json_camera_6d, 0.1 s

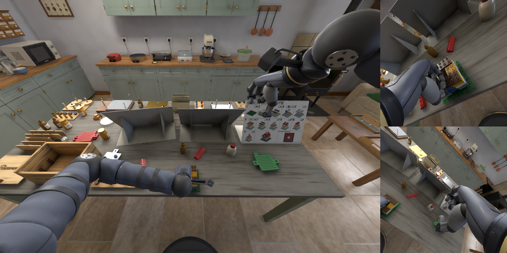R 204 -54 397, 0 73 68, -13 -67 73, 27, tips 16 18 107, 16 76 107, 7 43 74, -10 40 66, -21 39 59. L -11 271 645, 2 72 69, 1 69 -72, 0, tips 17 -39 104, 20 -51 104, 6 -43 74, -10 -40 66, -21 -39 60. Base. Head 0 43. Camera 710, 0 -73 -68
{"right": {"position": [0.204, -0.054, 0.397], "rotation": [-0.991, 0.089, -0.101, -0.135, -0.674, 0.726], "gripper": 0.027, "thumb": [0.016, 0.018, 0.107], "index": [0.016, 0.076, 0.107], "middle": [0.007, 0.043, 0.074], "ring": [-0.010, 0.040, 0.066], "little": [-0.021, 0.039, 0.059]}, "left": {"position": [-0.011, 0.271, 0.645], "rotation": [1.000, -0.025, -0.007, 0.012, 0.691, -0.723], "gripper": 0.000, "thumb": [0.017, -0.039, 0.104], "index": [0.020, -0.051, 0.104], "middle": [0.006, -0.043, 0.074], "ring": [-0.010, -0.040, 0.066], "little": [-0.021, -0.039, 0.060]}, "base": [0.000, 0.000, 0.000], "head": [0.000, 0.751]}

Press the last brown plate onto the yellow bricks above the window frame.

{"right": {"position": [0.204, -0.056, 0.400], "rotation": [-0.991, 0.088, -0.102, -0.135, -0.672, 0.728], "gripper": 0.027, "thumb": [0.016, 0.017, 0.107], "index": [0.016, 0.076, 0.108], "middle": [0.007, 0.043, 0.075], "ring": [-0.010, 0.040, 0.066], "little": [-0.021, 0.040, 0.059]}, "left": {"position": [-0.013, 0.276, 0.646], "rotation": [1.000, -0.012, 0.006, 0.012, 0.678, -0.735], "gripper": 0.000, "thumb": [0.018, -0.040, 0.107], "index": [0.019, -0.055, 0.108], "middle": [0.006, -0.043, 0.074], "ring": [-0.010, -0.040, 0.066], "little": [-0.021, -0.039, 0.060]}, "base": [0.000, 0.000, 0.000], "head": [0.002, 0.751]}
